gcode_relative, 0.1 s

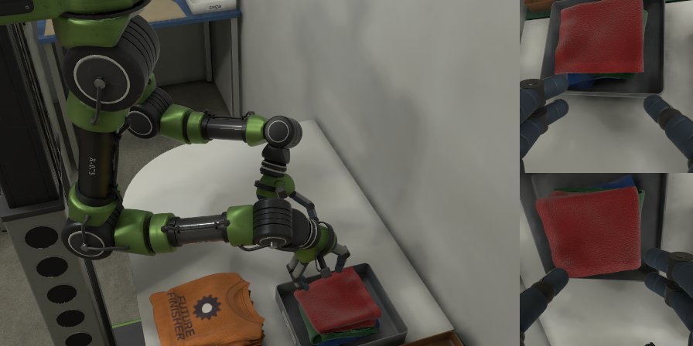R 424 -304 201, 21 5 -98, -98 0 -21, 64, tips 0 -41 146, 12 40 147, -12 40 147. L 420 -161 189, 26 -58 -77, -95 0 -32, 64, tips 0 41 146, 12 -40 147, -12 -40 147. Base. Camera 62 -1002 1152, 23 72 -65, 95 -30 0

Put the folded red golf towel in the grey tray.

T1 G91 G1 X0.9 Y7.6 Z3.5 A0.0 B-0.1 C1.7 S75.9
T1 M100 (thumb) 0.0 -3.6 0.0
T1 M100 (index) 0.0 3.3 0.0
T1 M100 (middle) 0.0 3.8 0.0
T2 G91 G1 X1.3 Y12.2 Z1.9 A1.0 B-1.4 C1.0 S75.5
T2 M100 (thumb) 0.0 3.6 0.0
T2 M100 (index) 0.0 -3.8 0.0
T2 M100 (middle) 0.0 -3.8 0.0
